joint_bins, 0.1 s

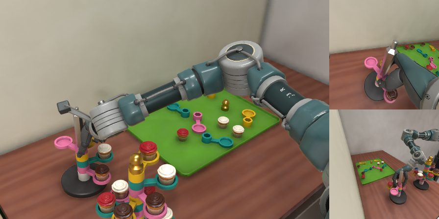R joints 95 49 -114 87 47 -68 133, 678 -318 131, 40 13 -91, 33 -94 1, 34, tips 15 22 124, 23 71 126, 7 71 125, -10 43 56, -22 41 51. Torso joints 693. Base. Camera 228 339 778, 26 -79 -56, -94 -34 4

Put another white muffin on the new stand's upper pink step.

130 129 129 129 129 127 126 128 128 128 128 128 128 128 128 128 128 128 127 129 128 128 128 128 128 128 128
